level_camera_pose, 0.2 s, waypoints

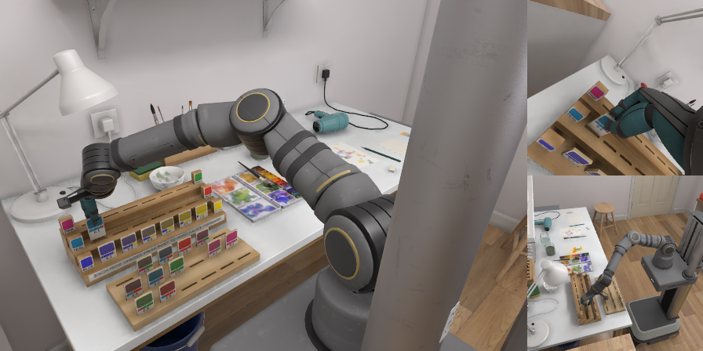R -371 519 702, -2 100 2, -63 -2 77, 0, tips 13 33 104, 18 45 105, 4 46 105. Base. Camera 634, 1 49 87, 100 -2 0
R407630426498600502437498577000t500500500i500500500m500500500 B500500500

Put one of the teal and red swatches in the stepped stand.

R408633426498600502437497578000t501511497i499493497m500497499
